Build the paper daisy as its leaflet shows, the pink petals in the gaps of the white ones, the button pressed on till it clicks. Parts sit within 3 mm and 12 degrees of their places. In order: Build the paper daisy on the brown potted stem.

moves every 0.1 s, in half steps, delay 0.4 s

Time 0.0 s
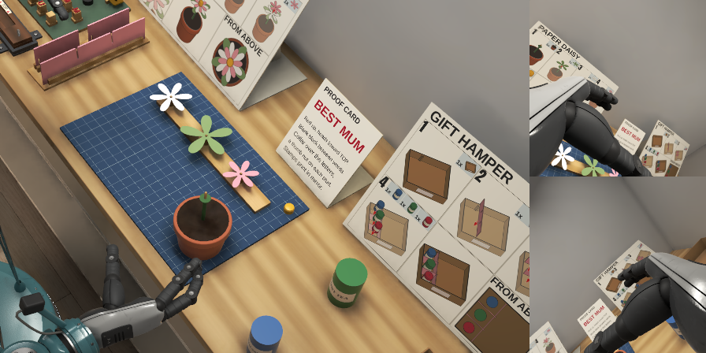C552 R492733387520509598598493480096t515488623i521606624m504606625e389731362 L454727512580506440440497420096t515512623i521394624m504394625e330738519

hold
B500502504
B502506515
B503511530
B505516544
B506521555
B506524564
B506526570
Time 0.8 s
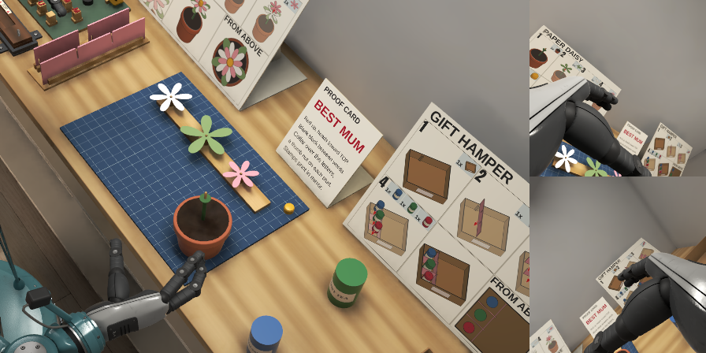C552 R495733394516509598599493485096t515488623i521606624m504606625e393731365 L450727517583507444444497417096t515512623i521394624m504394625e326738520

B507526571
B507526569
B506524565
B505521557
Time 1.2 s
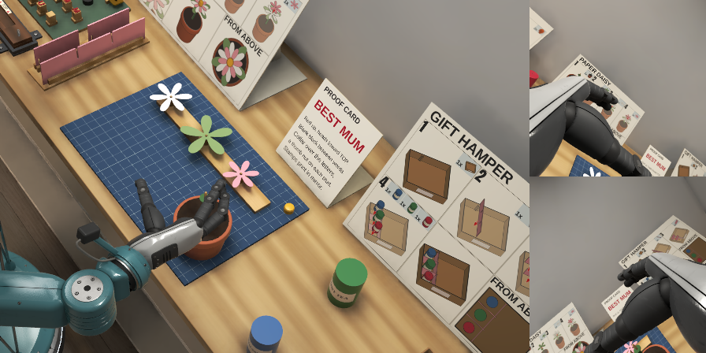C552 R501733429497509600600493504096t515488623i521606624m504606625e407731380 L434728541592507460461497408096t515512623i521394624m504394625e312738519

B504517546
B503512533
B502506518
hold
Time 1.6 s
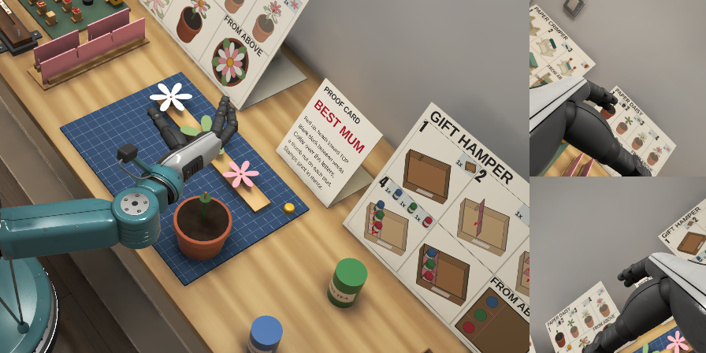C552 R500733465477509597597493523096t515488623i521606624m504606625e417731399 L412728562598506479479497402096t515512623i521394624m504394625e297738516

hold
hold
hold
hold
